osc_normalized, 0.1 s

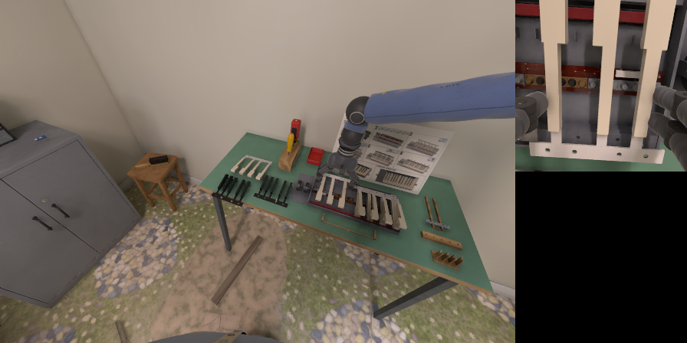R 776 -217 63, 0 0 -100, 22 97 0, 105, tips 0 -66 177, 15 61 178, -15 61 178. Base. Camera 132 3 704, 71 14 -69, 19 -98 -1

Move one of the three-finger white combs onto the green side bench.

[-0.005, -0.001, 0.010, 0.000, 0.000, 0.000, -0.18, 0.000, 0.000, 0.000, 0.000, 0.000, 0.000, 0.000, 0.000, 0.000, 0.000, 0.000, 0.000]
